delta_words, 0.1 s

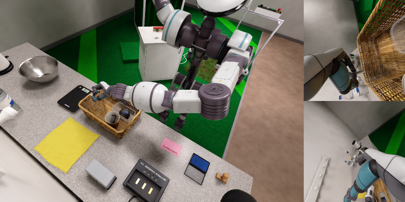R -123 209 780, -48 30 -83, -73 38 56, 119, tips 21 -14 152, 30 130 154, 6 130 155. L -294 729 589, -83 53 -19, 22 0 -98, 0, tips 24 -43 133, 27 -67 136, 9 -54 85. Camera 916, 8 78 62, 99 -10 0

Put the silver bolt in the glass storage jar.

R right 0t500500500 L right 0 open 1t500502500i500498500m500500500
